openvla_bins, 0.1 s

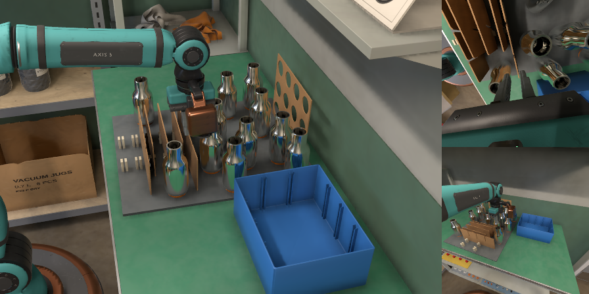R -72 -46 1337, 0 81 59, 97 -15 20, 20. Base. Camera 937, 0 -81 -59

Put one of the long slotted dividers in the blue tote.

129 138 136 128 128 128 47 128 128 128
